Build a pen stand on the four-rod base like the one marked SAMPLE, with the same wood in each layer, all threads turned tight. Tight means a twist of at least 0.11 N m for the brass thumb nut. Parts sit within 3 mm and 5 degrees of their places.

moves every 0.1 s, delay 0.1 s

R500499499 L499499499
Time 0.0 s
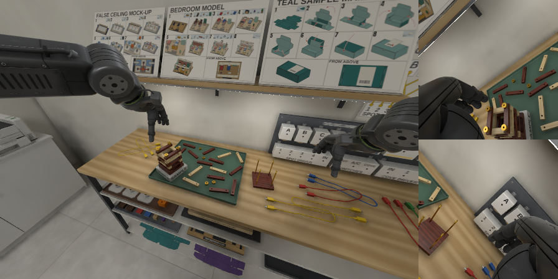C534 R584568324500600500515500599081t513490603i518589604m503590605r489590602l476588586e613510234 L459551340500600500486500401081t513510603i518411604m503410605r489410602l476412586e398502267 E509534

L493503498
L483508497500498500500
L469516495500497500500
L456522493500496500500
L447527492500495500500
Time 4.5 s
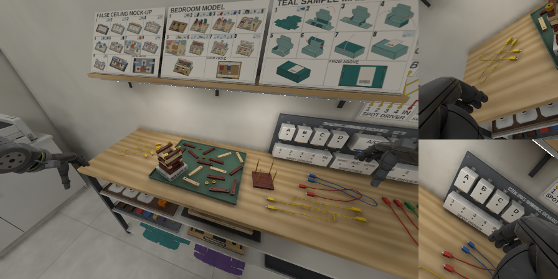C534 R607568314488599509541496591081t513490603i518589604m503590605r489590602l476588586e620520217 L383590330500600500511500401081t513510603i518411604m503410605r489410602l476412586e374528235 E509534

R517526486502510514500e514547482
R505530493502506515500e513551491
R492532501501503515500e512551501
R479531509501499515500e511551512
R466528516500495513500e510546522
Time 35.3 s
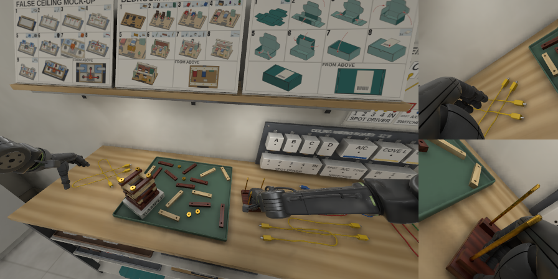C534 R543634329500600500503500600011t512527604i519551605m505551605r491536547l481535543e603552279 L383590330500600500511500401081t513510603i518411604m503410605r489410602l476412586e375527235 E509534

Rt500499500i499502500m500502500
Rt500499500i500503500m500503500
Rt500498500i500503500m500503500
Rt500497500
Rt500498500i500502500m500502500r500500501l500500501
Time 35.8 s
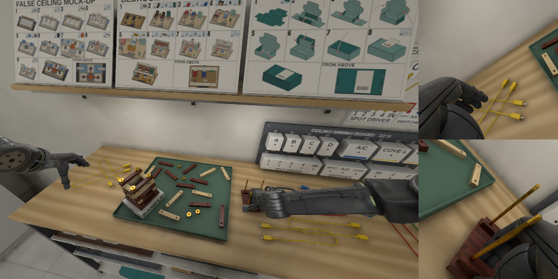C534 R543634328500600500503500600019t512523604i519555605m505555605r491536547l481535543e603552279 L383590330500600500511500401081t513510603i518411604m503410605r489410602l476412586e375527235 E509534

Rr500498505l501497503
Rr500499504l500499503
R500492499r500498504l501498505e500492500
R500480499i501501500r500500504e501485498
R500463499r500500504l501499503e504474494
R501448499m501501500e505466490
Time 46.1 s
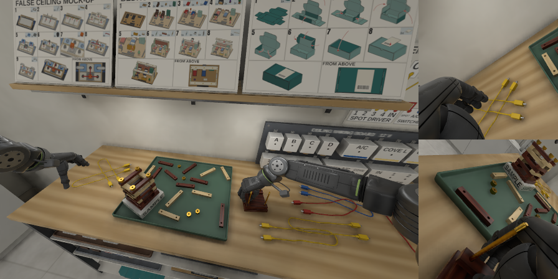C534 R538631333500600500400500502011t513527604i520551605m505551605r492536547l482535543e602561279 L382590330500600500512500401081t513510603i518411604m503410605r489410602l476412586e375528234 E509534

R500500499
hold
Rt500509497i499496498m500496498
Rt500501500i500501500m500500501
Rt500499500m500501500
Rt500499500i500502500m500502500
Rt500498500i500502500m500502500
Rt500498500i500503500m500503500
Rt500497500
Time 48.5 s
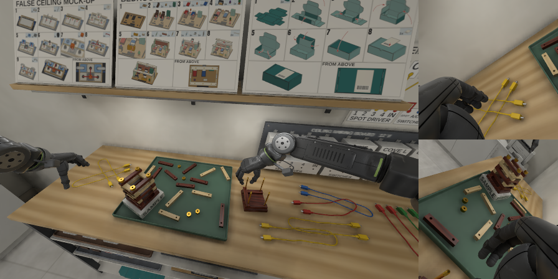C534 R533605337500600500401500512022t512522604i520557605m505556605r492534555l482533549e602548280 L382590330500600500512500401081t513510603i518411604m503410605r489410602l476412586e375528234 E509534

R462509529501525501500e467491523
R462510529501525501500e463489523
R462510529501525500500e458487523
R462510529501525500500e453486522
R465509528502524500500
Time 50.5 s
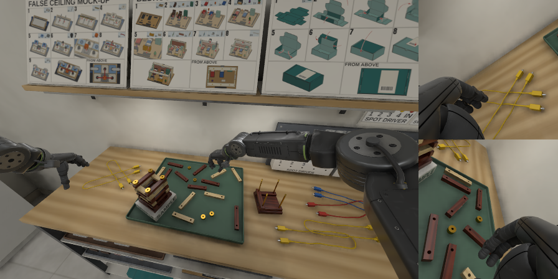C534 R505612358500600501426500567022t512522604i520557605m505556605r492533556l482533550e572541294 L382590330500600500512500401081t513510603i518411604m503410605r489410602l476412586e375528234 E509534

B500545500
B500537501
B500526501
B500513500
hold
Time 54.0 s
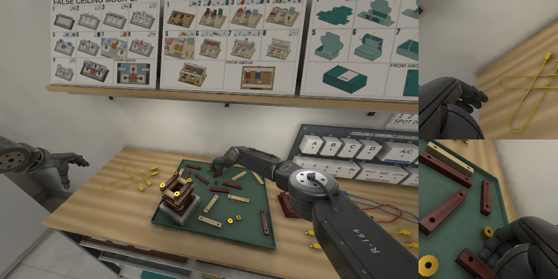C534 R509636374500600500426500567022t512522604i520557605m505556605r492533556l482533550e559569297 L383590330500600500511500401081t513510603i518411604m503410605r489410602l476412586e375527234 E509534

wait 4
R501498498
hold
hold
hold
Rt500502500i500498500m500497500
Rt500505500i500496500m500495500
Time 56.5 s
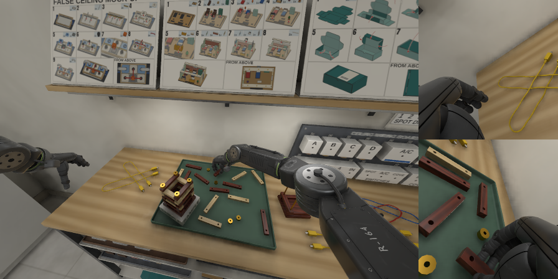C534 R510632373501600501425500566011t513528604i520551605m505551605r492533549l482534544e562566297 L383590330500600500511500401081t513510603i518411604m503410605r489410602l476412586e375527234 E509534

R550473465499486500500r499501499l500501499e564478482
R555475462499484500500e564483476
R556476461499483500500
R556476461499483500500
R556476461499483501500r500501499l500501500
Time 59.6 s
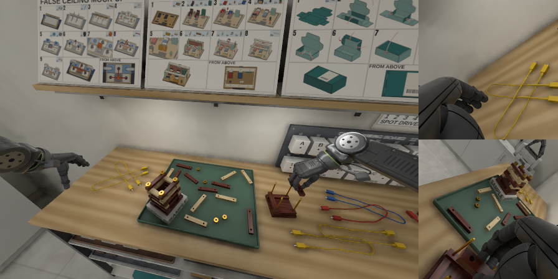C534 R580602327501600500400501503011t513528604i520551605m505551605r491535547l482535543e621552258 L383591330500600500511500401081t513510603i518411604m503410605r489410602l476412586e376528234 E509534

hold
hold
hold
hold
Rt500517494m500492497r500501499
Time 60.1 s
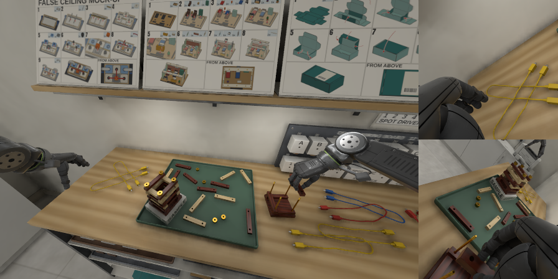C534 R579602327500600500400500503011t513528604i520551605m505551605r491535547l482535543e619552258 L383590330500600500511500401081t513510603i518411604m503410605r489410602l476412586e375528234 E509534

hold
hold
E499500
E484505
E455513
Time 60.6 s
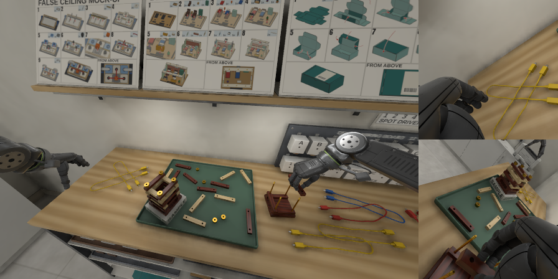C534 R579602327500600500400500503011t511528604i520551605m506552605r492536547l482535543e619552258 L382590330500600500512500401081t513510603i518411604m503410605r489410602l476412586e375528234 E509534

E422523
E400529
Rt503517494m499490496 E396531
E412526
E444516
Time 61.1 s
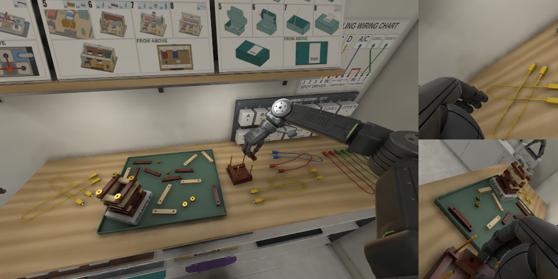C541 R534599352500600500406500465011t511528604i520551605m506552605r492536547l482535543e598550303 L351587280500600500548500412081t513510603i518411604m503410605r489410602l476412586e380525188 E486541

hold
hold
hold
hold
hold
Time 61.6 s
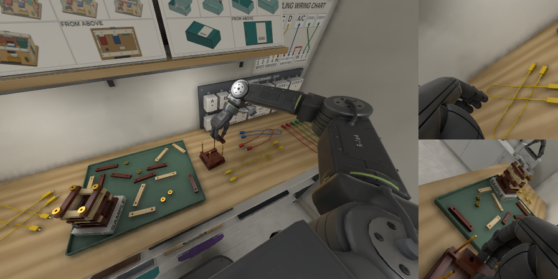C544 R509598357500600500415500448011t512528604i520551605m505551605r492536547l482535543e581548321 L344586251500600500564500423081t513510603i518411604m503410605r489410602l476412586e390524167 E475544

hold
R504507500500501500500
R506514501501502501500
R506517501
R504515501
R502511500
R501509500
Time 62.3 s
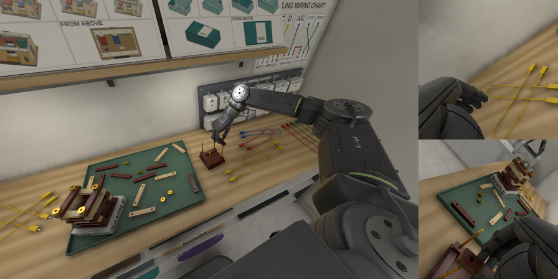C544 R510603358499600501414500449011t512528604i520551605m505551605r492536547l482535543e582550321 L344586251500600500564500424081t513510603i518411604m503410605r489410602l476412586e390524167 E475544

R501506499
hold
hold
hold
hold
hold
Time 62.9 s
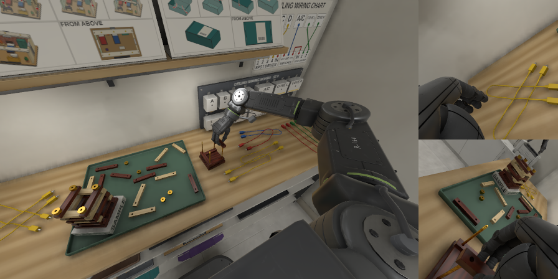C544 R511605358499600501414500449011t512528604i520551605m505551605r492536547l482535543e582551321 L344586251500600500564500424081t513510603i518411604m503410605r489410602l476412586e390524167 E475544

Rt503517493
R500500499
hold
hold
R500505499
R500511499
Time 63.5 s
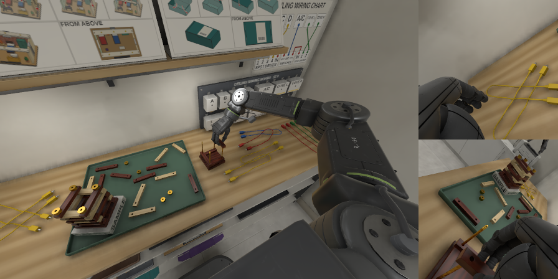C544 R510606358499600501414500449011t513528603i520551605m505551605r492536547l482535543e582551321 L344586251500600500564500424081t513510603i518411604m503410605r489410602l476412586e390524167 E475544

R500519499500501500500
R501526499
R501530499
R501533499e495510502
R501532499
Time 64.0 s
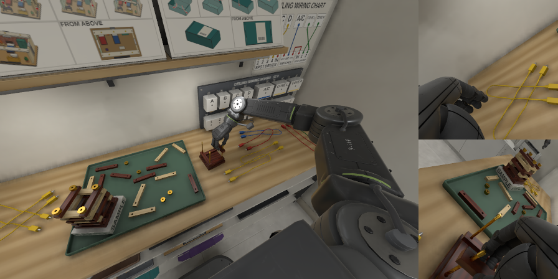C544 R510615358499600501414500450011t512527603i520551605m505551605r492536547l482535543e581555321 L344586251500600500564500423081t513510603i518411604m503410605r489410602l476412586e390524167 E475544

R501531500
R501525499
R500520499
R500512499
hold
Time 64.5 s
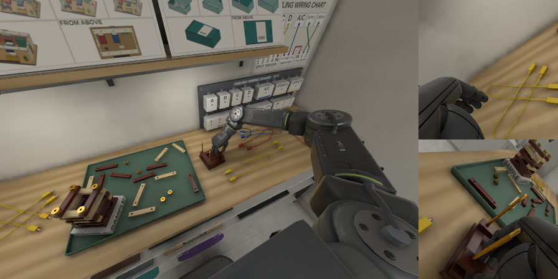C544 R510626358499600501414500450011t512527603i520551605m505551605r492536547l482535543e579558322 L344585251500600500564500424081t513510603i518411604m503410605r489410602l476412586e390524167 E475544

hold
hold
Rt502513496i498494498m500493496
Rt501505499i499498499m500498499
Rt500499500i500501500m500501500
Rt500499500i501501500
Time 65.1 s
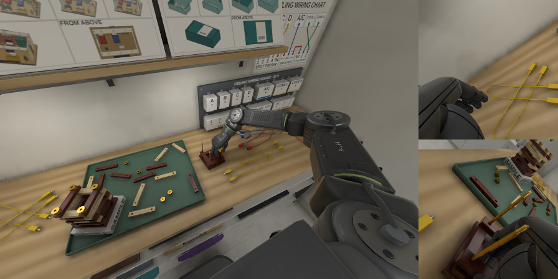C544 R510627358499600501414500450012t512527604i519551605m506551605r492536547l482535543e578559322 L344585251500600500564500424081t513510603i518411604m503410605r489410602l476412586e390524167 E475544

Rt500499499i501502500m500502500
Rt500498500i500503500m500503500
hold
Ri500501500
Ri500501500m500503500r500500501l500500502
Ri500501500m500502500r500498505l500498504
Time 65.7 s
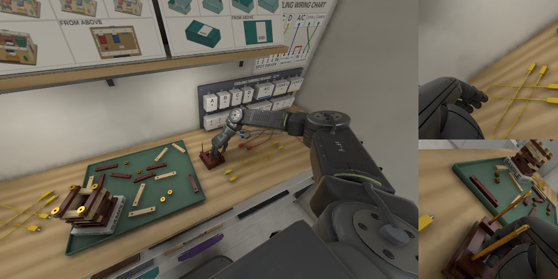C544 R510627358499600501414500450019t512523604i520554605m506555605r492536547l482535543e578559322 L344586251500600500564500424081t513510603i518411604m503410605r489410602l476412586e390524167 E475544

R501497499t501499500r500499504l501497504
R501486499i500501501r500499506l501498504
R501471500i500501501l500500502
R501453500r500499504l500500502
R499441499t500500501r500500502e507475498
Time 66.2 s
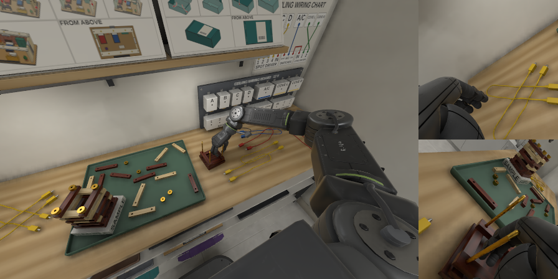C544 R510623358499600501413500450021t513522604i520556605m506557605r492534553l482533548e579558321 L344585251500600500564500424081t513510603i518411604m503410605r489410602l476412586e390524167 E475544

R493438499500502500500
R484443499499506500500l501500501
R466461499499512500500
R449479500499518500500
R438494500500522500500
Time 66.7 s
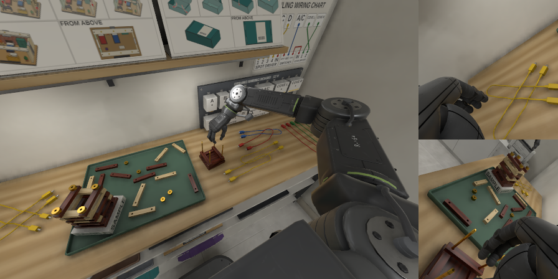C544 R505601358500600501411500455022t513522605i520556606m506557605r492534555l482533550e580549322 L344586251500600500564500424081t513510603i518411604m503410605r489410602l476412586e390524167 E475544

R433501500500524500500e463492515
R433510500500524501500
R434518500500524501500
R435526500501523501500
R435530500501523501500
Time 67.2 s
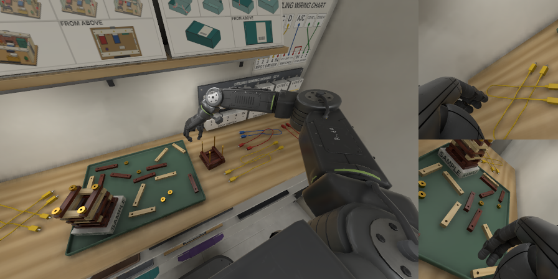C544 R479602358501600500401501486022t513522605i520556606m506557605r492534555l482533550e565547328 L344586251500600500564500424081t513510603i518411604m503410605r489410602l476412586e390524167 E475544

R436532500501523501500e444501507
R436532499501523501500e438500504
R436532499501523501500e433502500
R438531499502522501500e432504495
R446527500502520501500e438507492
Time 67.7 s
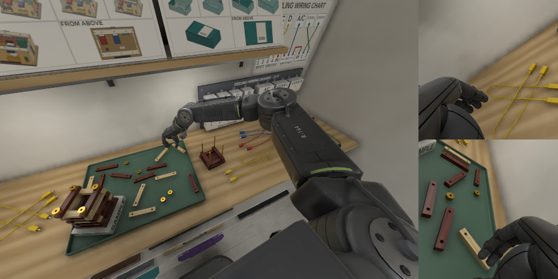C544 R453615359502600499402502518022t513522605i520556606m506557605r492534555l482533550e541548330 L344586251500600500564500424081t513510603i518411604m503410605r489410602l476412586e390524167 E475544

R457521500502516501500e450508489
R473513500e467506492
R487507499501505501500
hold
hold
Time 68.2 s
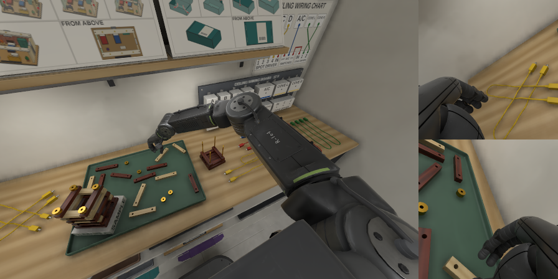C544 R436623359501600500407501537022t513522605i520556606m506557605r492534555l482533550e523550328 L344586251500600500564500424081t513510603i518411604m503410605r489410602l476412586e391523167 E475544

hold
hold
R501510500
R502519499
R502525499500501501500
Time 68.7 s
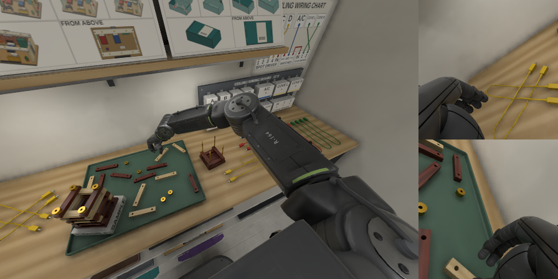C544 R436624359501600500408501538022t513522605i520556606m506557605r492534555l482533550e523550327 L344586251500600500564500424081t513510603i518411604m503410605r489410602l476412586e390523167 E475544

R502523499
R502516499
R501508499501500500500
hold
R501500499
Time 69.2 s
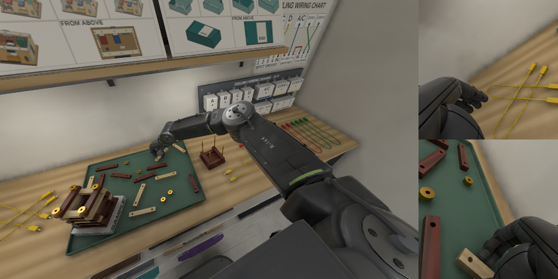C544 R436632359500600500408500539022t513522605i520556606m506557605r492534555l482533550e521556327 L344586251500600500564500424081t513510603i518411604m503410605r489410602l476412586e390523167 E475544

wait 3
Rt500504500i500496500m500497500
Rt500506500i500494500m500495500
Rt500506500i500494500m500495500
Rt500502500i500498500m500499500
Rt500509497i499495498m500497498l500500499
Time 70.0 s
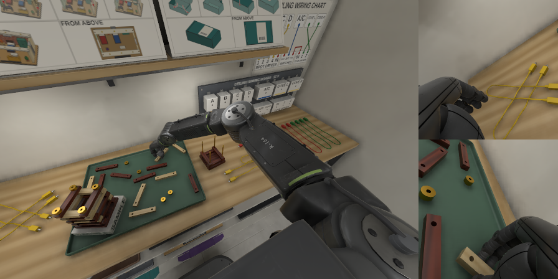C544 R436632359500600501408500539014t513526605i520552606m506553605r492534555l482533550e521556327 L344586251500600500564500424081t513510603i518411604m503410605r489410602l476412586e390523167 E475544

Rt501516494i499492497m499495497r500500497l500500498
Rt502516494m499494497
Rt502517494i498491497m499493497l501500498
Rt503518494m500492497r500500498l501500498
Rt503518493i498490496r500500498
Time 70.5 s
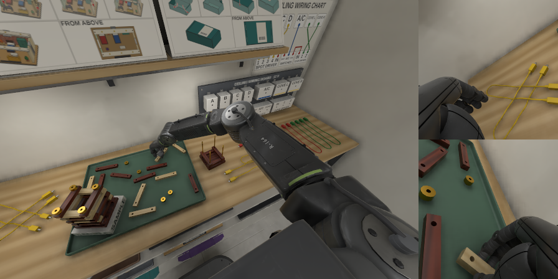C544 R436632359501600501408500539011t512528604i520552605m505553605r492534553l482533548e521556327 L344586251500600500564500424081t513510603i518411604m503410605r489410602l476412586e390523167 E475544

R502497499r500500498l500500498
R504487499500501500500
R510475500500502500500r500500498l500500498
R525467501500507500500e524465506
R542465502500513501500e539461508
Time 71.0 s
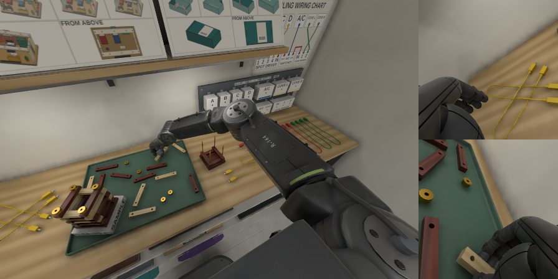C544 R437629358501600501408500539011t513528604i520552605m506552605r492534550l482533545e523553327 L344586251500600500564500424081t513510603i518411604m503410605r489410602l476412586e391523167 E475544

R555465502499516501500r500501498l500501499e552467508
R561465502499518501500e559470504
R562465503499519500500
R562466502499519500500
R562466502499519500500
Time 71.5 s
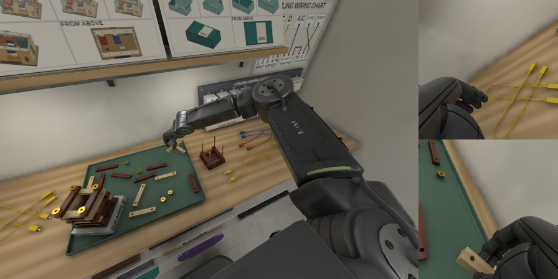C544 R457615360499600501418499558011t513528604i520552605m506552605r492535548l482534544e543539330 L344586251500600500564500423081t513510603i518411604m503410605r489410602l476412586e390523167 E475544

R562466502499519500500r499501499l500501499
R563468503499519499500e555482485
R563471503499519499500
R556478502499517499500
R546486502499514499500e538506487
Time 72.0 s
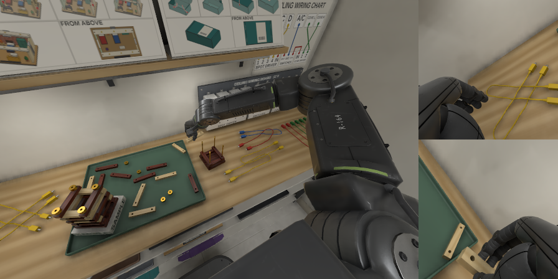C544 R482602362499600501437499577011t513529604i520552605m506552605r491536547l482535543e566532325 L344586251500600500564500423081t513510603i518411604m503410605r489410602l476412586e390524167 E475544

R530493501500509499500
R516498501500505499500
R507499500
hold
hold
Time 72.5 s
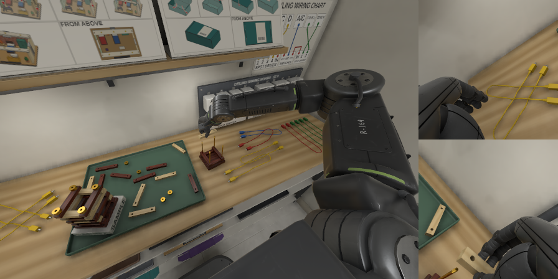C544 R493599362500600500447500585011t513529604i520552605m506552605r491536547l482535543e576534322 L344586251500600500564500424081t513510603i518411604m503410605r489410602l476412586e390524167 E475544

hold
R501507499500502499500
R502515499501504499500
R502518499
R502515499
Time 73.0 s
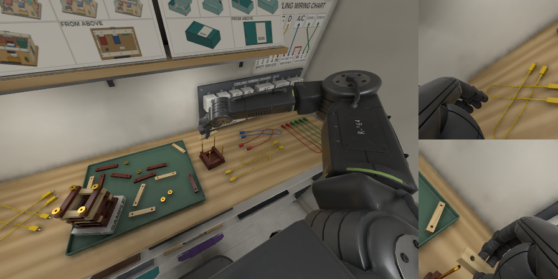C544 R494601362501600501450500586011t513529604i520552605m506552605r491536547l482535543e576534322 L344586251500600500564500424081t513510603i518411604m503410605r489410602l476412586e390524167 E475544

R501511499
R501509499
hold
hold
hold
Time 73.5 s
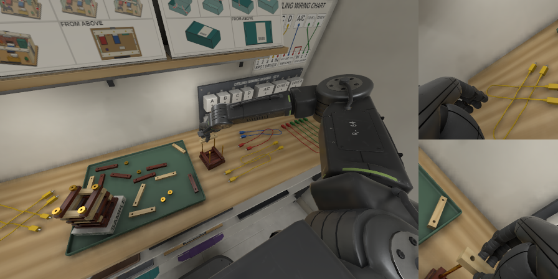C544 R494606362501600501451500587011t513528604i520552605m506552605r491536547l482535543e575537323 L344586251500600500564500424081t513510603i518411604m503410605r489410602l476412586e390524167 E475544

R501500499
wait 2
R501506499
R501513499
R501523499
R501530499
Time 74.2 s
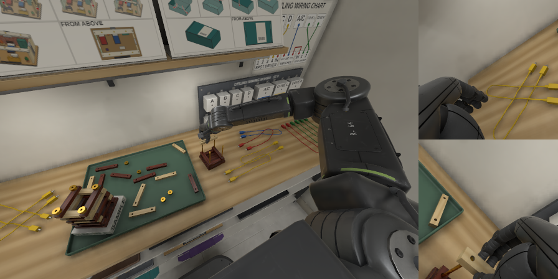C544 R494608362501600501451500587011t513528604i520552605m506552605r491536547l482535543e575538323 L344586251500600500564500424081t513510603i518411604m503410605r489410602l476412586e390524167 E475544

R501535500e490515506
R501535500
R501530499500500500500
R501524499
R501514499
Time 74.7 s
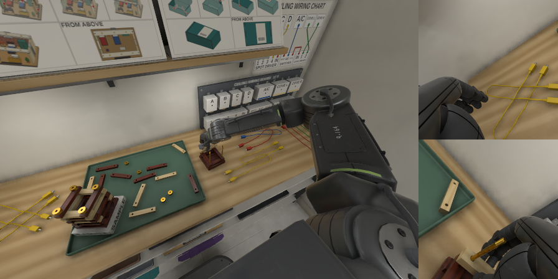C544 R494622362502600501451500587011t513528604i520551605m506552605r491536547l482535543e572544325 L344586251500600500564500424081t513510603i518411604m503410605r489410602l476412586e390524167 E475544

R501507499
hold
hold
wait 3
Rt502509497i499495498m500496498
Rt500501500i500499500m500499500
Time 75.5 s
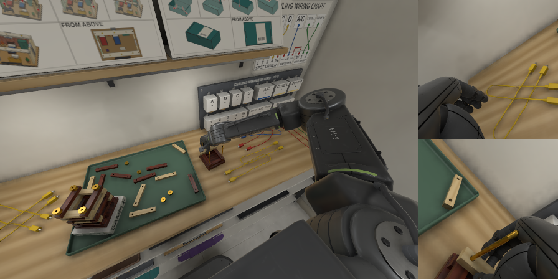C544 R494625362501600501451500587011t513528604i520552605m506552605r491536547l482535543e571546326 L344586251500600500564500424081t513510603i518411604m503410605r489410602l476412586e390524167 E475544

Rt500499500i500501500m500501500
Rt500499500i500502500m500502500
Rt500498500i500502500m500503500
Rt500498500i500503500m500503500
Rt500498500
Rt500497500m500501500r500499502l500500501
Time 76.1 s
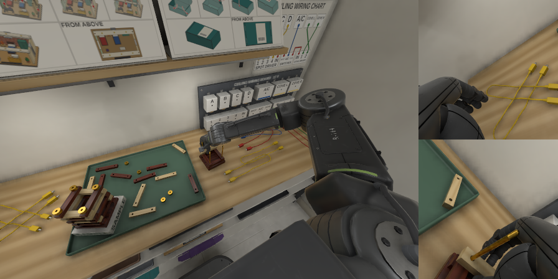C544 R494625362502600501451500587018t512525604i520555605m506556605r491536547l482535543e571546326 L344586251500600500564500423081t513510603i518411604m503410605r489410602l476412586e390524167 E475544

Rr500499505l500498505
Rr500500504l500499504
Rr500500503l501498503
Rr500500502l501499502
R501492500l501499502
R501478500r500500502l500500502
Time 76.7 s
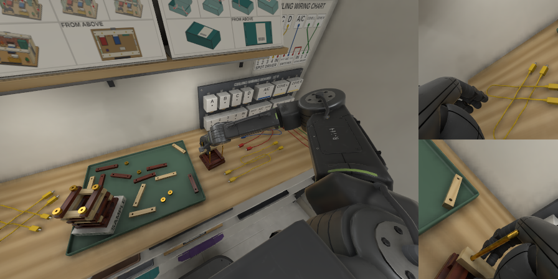C544 R494625362502600501451500587021t512522604i520556605m506556605r491535552l482533547e571546326 L344586251500600500564500424081t513510603i518411604m503410605r489410602l476412586e390524167 E475544

R501460499e507478495
R501444499r500500502l500500501
R495442495500501500500l500500501
R483451487500502500500
R469471477500503500500r500499501
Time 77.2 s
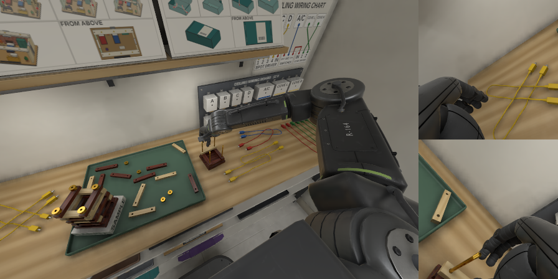C544 R493609362501600501451499587021t512522604i520556605m506556605r491534555l482533549e574538324 L344586251500600500564500424081t513510603i518411604m503410605r489410602l476412586e390524167 E475544

R457495470499505500500e458490512
R450513465499506500500
R447524463500506500500
R446528462500506500500
R446530461500505501500e432517508
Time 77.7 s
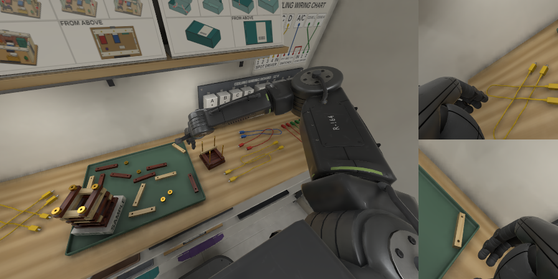C544 R477606351502600500457500590021t512522604i520556605m506556605r491534556l482533550e558535328 L344586251500600500564500424081t513510603i518411604m503410605r489410602l476412586e390524167 E475544

R446531461500506501500
R446531461500506501500
R450528464500505501500
R458524469500504501500e445514490
R471516478500503501500e456504489
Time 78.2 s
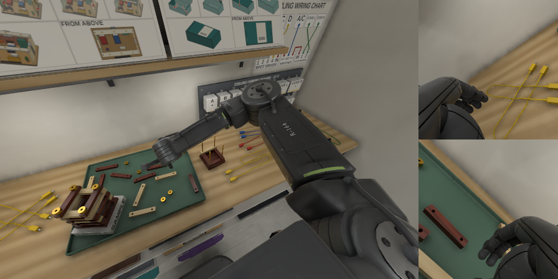C544 R455619335502600500465500593021t512522604i520556605m506556605r491534556l482533550e530544329 L344586251500600500564500424081t513510603i518411604m503410605r489410602l476412586e390523167 E475544

R484509487e473498492
Re488498496
R499500498500500501500
hold
hold
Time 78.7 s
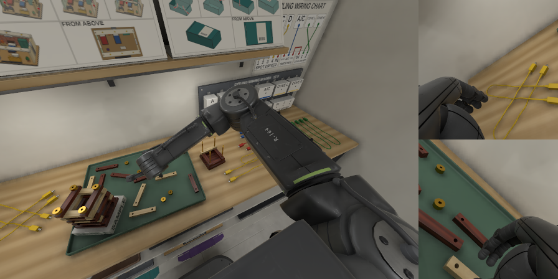C544 R447623330501600500467500594021t512522604i520556605m506556605r491534556l482533550e520544326 L344586251500600500564500424081t513510603i518411604m503410605r489410602l476412586e390523167 E475544

R501510500
R501520501
R501525501
R501523500
R501515500
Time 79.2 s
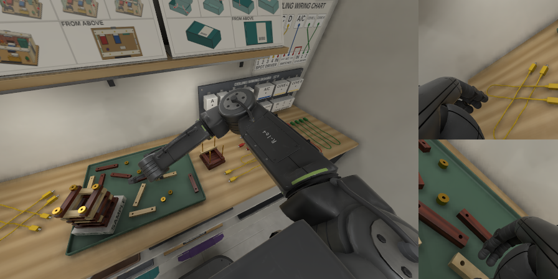C544 R447628330501600500467500594021t512522604i520556605m506556605r491534556l482533550e519548326 L344586251500600500564500424081t513510603i518411604m503410605r489410602l476412586e390523167 E475544

R501508499
hold
hold
hold
Rt500503500i500497500m500498500
